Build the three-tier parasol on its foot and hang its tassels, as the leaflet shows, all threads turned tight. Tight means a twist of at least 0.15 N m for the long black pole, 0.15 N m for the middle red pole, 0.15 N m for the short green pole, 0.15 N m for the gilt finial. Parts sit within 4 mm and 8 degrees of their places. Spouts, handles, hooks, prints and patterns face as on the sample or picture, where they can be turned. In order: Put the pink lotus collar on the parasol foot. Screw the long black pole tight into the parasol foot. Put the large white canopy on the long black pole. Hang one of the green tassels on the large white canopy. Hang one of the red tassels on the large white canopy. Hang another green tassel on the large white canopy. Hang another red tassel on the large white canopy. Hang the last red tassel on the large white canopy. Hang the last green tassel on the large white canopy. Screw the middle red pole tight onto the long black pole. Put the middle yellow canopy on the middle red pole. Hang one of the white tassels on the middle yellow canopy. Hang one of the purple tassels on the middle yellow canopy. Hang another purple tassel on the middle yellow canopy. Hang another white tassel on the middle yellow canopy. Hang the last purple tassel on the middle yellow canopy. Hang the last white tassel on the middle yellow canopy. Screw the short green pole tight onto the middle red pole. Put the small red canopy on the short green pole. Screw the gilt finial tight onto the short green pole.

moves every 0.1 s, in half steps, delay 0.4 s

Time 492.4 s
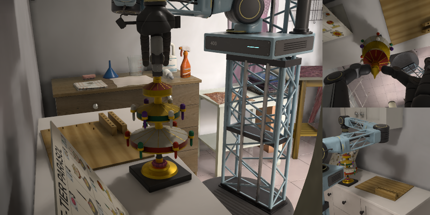C517 R495543463500600499496501600023t500476658i530624657m500522660r470624657e466491574

R502500501500560500500m500495500
R503500499500578500500t500502499m500499499e501490503
R501500498500584500500t500504499i500497503m500497498r500497503e501492498
R502500496500584500500t500504499i500495505r500494505
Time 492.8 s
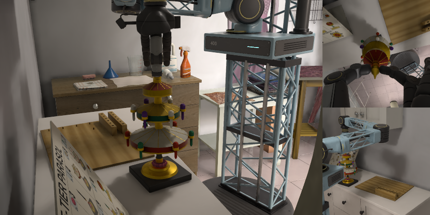C517 R495544463500600500501500600018t500475658i530624657m500516660r470624657e466491574

R501500498500586500500t500504499i500493506m500495498r500493506e501486503
R501500498500586500500i500492506m500494497r500492506
R501500498501586498500t500504499i500492506m500493497r500492506e502488501
R499500497501586498500i500492506m500492497r500492506e502492496
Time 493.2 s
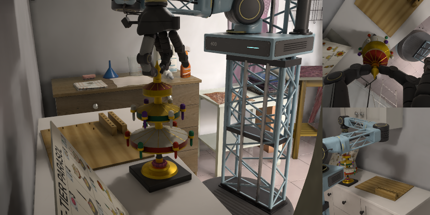C517 R495544463500600500559501581015t500477657i530623659m500516660r470622659e466488575

R499500497500586500500t500505498i500492505m500491496r500492505
R499500497500584500500t500504498i500492505r500492505e503484499
R499502497500584500500i500492505m500491496r500492505e502486501
R499502497500586500500i500492505r500492505e502488501
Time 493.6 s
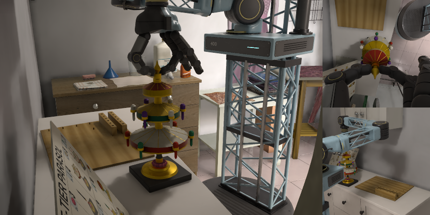C517 R496544463500600500592500540015t500478657i530614666m500515660r470613666e466486575

R499502497500586500500
R496502498500586500500e503486499
R496500498500586500500
R496502498500586500500e503486499
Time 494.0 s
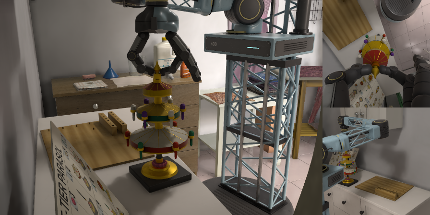C517 R496543463500600500598500481014t500478657i530604672m500516660r470604672e467483574

R496502500500584500500
R496502500501584498500e504486497
R496500500501586498500
R496502500501586498500e504484502
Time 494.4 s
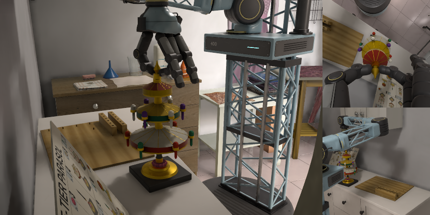C517 R496544462499600500564501423014t500478657i530600675m500515660r470599675e468478574

R495502502500586500500e504482502
R495502502500586500500e504484502
R495502502500586500500
R496502503501586498500e505478503
